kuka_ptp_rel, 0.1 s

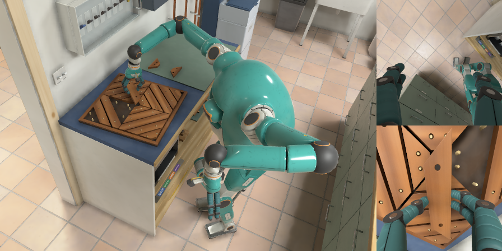R joints 60 90 -49 106 87 -74 21, 467 -405 70, 10 1 -99, 97 20 10, 38, tips 0 -28 145, 12 28 146, -12 28 146. L joints 73 129 -52 130 -63 77 -65, 301 415 224, 0 -1 -100, 0 -100 1, 126, tips 0 75 145, 12 -74 147, -12 -74 147. Torso joints 433. Base. Camera 576 979 1209, -21 -67 -71, -97 24 6

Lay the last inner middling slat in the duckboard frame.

R: PTP_REL {A1 -0.04, A2 0.11, A3 0.02, A4 0.15, A5 0.02, A6 0.05, A7 0.07}
R: GRIP(23.8)
L: PTP_REL {A1 0.04, A2 0.17, A3 -0.08, A4 0.08, A5 0.05, A6 -0.08, A7 -0.09}
SET_base({forward 11.5, left 13.6, turn_left -0.02})
